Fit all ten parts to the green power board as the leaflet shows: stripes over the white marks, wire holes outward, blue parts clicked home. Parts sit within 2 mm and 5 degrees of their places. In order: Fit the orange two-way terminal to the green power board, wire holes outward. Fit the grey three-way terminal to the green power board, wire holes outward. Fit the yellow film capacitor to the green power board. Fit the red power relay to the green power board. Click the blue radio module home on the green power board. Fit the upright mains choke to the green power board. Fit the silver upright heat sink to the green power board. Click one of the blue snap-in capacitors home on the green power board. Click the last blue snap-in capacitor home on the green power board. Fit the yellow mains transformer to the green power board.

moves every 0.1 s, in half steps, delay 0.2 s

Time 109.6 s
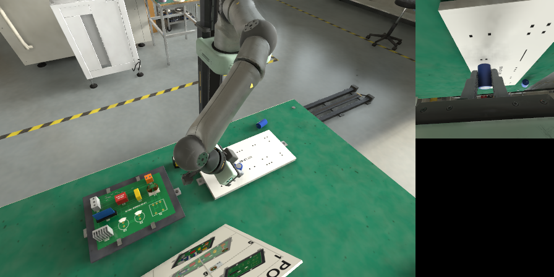C549 R522637335557577530454500589023e531564392

R500504500498498500500
R500510500498496500500
R500512500500496500500
R500508500
R500506500
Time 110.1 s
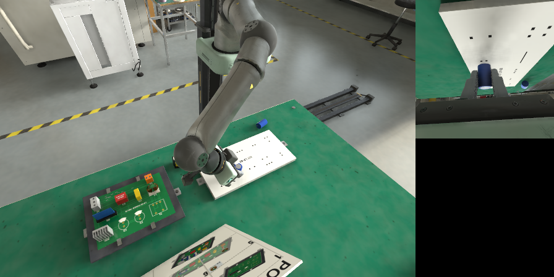C549 R522639335556577530452500588023e531565392

R500506500
R500508500
R500508500
R500506500
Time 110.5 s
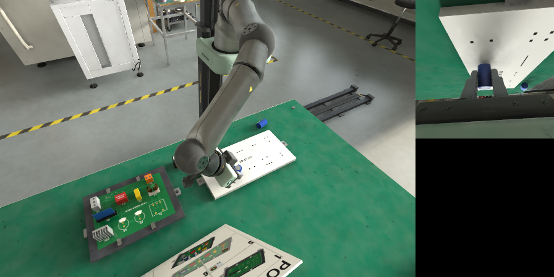C549 R522640335556577531452500588023e530566392

R500504500
R500504500
hold
hold
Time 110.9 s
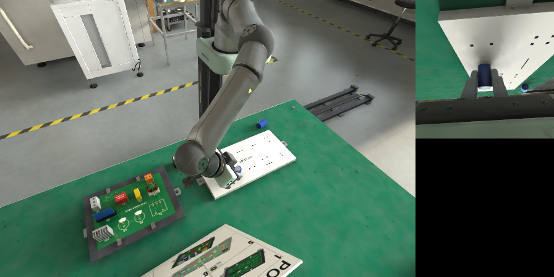C549 R522641335556577531452500588023e530567391

R500500500
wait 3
R500500500500500500510
R500500500500500500509
hold
hold
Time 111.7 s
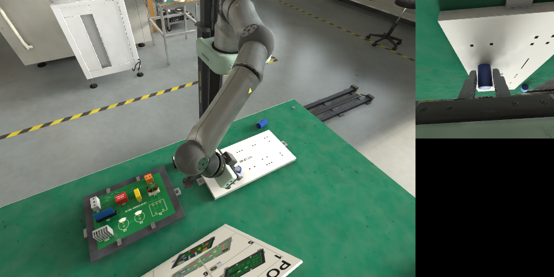C549 R522641335556577531452500588033e530567391

R500498500
R500494500
R500486500
R500474500
R500464500498500502500
